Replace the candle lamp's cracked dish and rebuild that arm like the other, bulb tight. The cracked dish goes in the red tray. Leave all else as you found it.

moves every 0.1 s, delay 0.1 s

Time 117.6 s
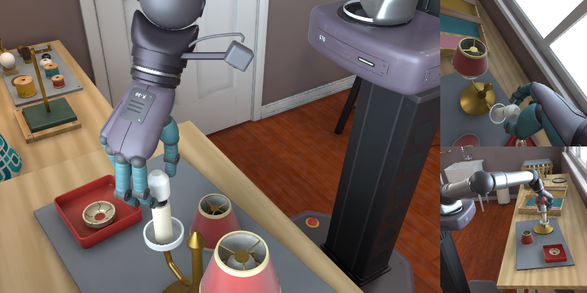C537 R481597355508598515452517414038t514520624i524573625m506574625r490540566l478539560e492523459

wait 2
Rt501505500i500496500m500496500
R500500501
Rm500496500
Rt500504500i500497500m500496500
Rt500503500i500497500m500496500
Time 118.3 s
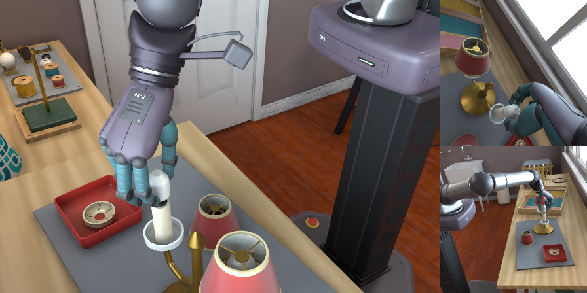C537 R480597355508598515453517413030t515525624i524570625m506569625r490540566l478539560e492524460

Rt500503500m500496500
Rt500499500i500497500m500501500
R500499501500502500500t499500500i500501500m501500500
R500499501500516500500t500508498i499498500m500496499r500500499l501501499
R500499501500533500500t501516496i499494499m500492498r500500497l501500497e506482486
R500499502500549500500t501512497i499495499m499494498
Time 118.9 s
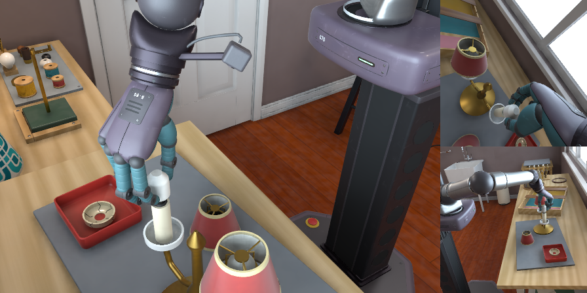C537 R480597355510598514445518418025t515527624i524568625m506567625r490540566l479539559e492523459

R500499502500559500500t502513497i499495499m500494498r500500497l501500497
R500499502500564500500t502515496i499494498m500493497r500500497l501500497e510480460
R501499502500566501500t502516496i499493498m500492497r500500497
R501499502500566501500t502518495i499492498m500491497r500500497l500500498
R501499502501566500500t503520494i499492498r500500497l500500498
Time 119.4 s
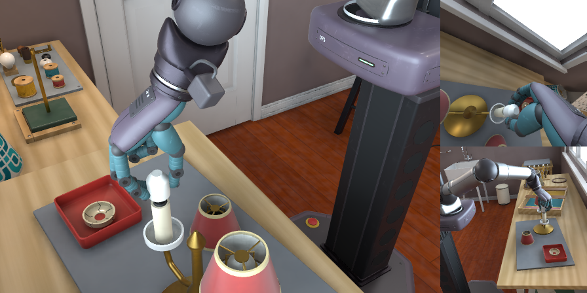C537 R480598355518598501402518490024t514528624i524567625m506566625r490540561l479539555e496514446

R501499502501566500500l500500498e506508457
R502499502500566500500r500501497l500501498
R502499502500566500500m499490496
R502499501500566499500
R502499501500566499500
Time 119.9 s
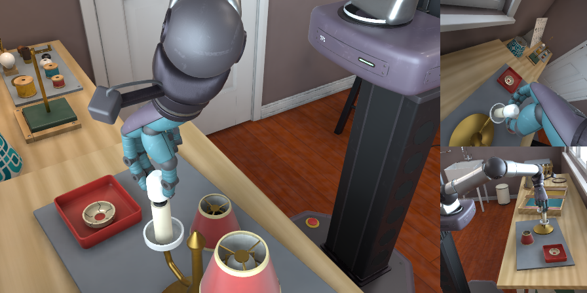C537 R481598355510598486438517576023t514529624i524566625m506567625r490540557l479540552e499516429

R503499501500566499500t504519494r499501499l500501499
R503499501500566499500
R502499500500566499500
R502500500499565499500i499491497r500502499l500501499
R502499500499564500500
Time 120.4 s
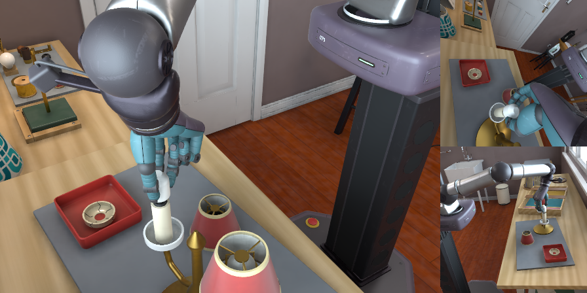C537 R481598355495599484529517594023t515529624i524567625m506567625r490541556l478541551e500524420

R502499501499560500500
R501499500500552500500
R501499501500535500500
hold
hold
